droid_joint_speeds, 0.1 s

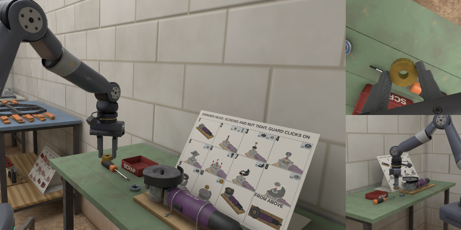R joints -39 35 82 -1 62 -27, 428 297 99, 1 0 -100, -91 41 -1, 38. Torso joints 453. Camera 348 -617 411, 32 93 -17, 95 -32 6

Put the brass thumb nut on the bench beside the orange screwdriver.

[-0.38, 0.21, 0.07, 0.00, -0.29, 1.95, 0.99, 0.000]
